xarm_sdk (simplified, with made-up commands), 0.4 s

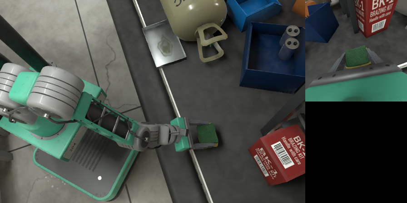R 589 218 80, 64 47 -61, 60 -80 1, 74. Camera 630 -41 1120, -26 26 -93, 88 45 -12
arm.set_servo_cartesian([589.2, 217.7, 80.4, 179.5, -52.7, 37.0])
arm.set_gripper_position(568)

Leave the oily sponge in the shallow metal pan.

arm.set_servo_cartesian([502.6, 286.6, 86.5, 179.7, -52.8, 41.5])
arm.set_gripper_position(556)
